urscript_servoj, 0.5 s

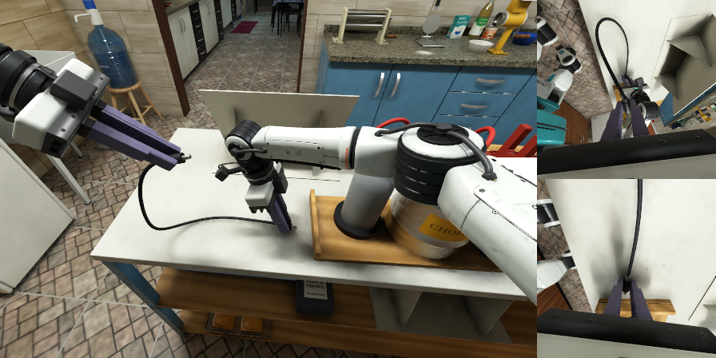R joints 83 2 -101 60 -95 97 -12, 498 -79 26, -11 -33 -94, 94 -33 0, 17. L joints 110 59 -100 101 -45 63 115, 471 131 283, 6 -71 -70, 98 -9 18, 17. Torso joints 334. Base. Head -5 44. Camera 152 -7 527, 72 -6 -70, -9 -100 0
servoj([1.4472, 0.0402, -1.7544, 1.0482, -1.6588, 1.6906, -0.2087]) # right
rq_move(222) # right
servoj([1.9132, 1.0323, -1.7432, 1.7591, -0.7912, 1.0991, 2.0108]) # left
rq_move(222) # left
set_torso([0.334])
set_base([0.000, 0.000, 0.0000])
set_head([-0.0872, 0.7692])

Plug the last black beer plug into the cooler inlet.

servoj([1.5198, 0.0600, -1.7158, 1.0955, -1.6158, 1.7631, -0.1969]) # right
rq_move(255) # right
rq_move(255) # left
set_base([0.000, 0.000, -0.0002])
set_head([-0.0851, 0.7691])
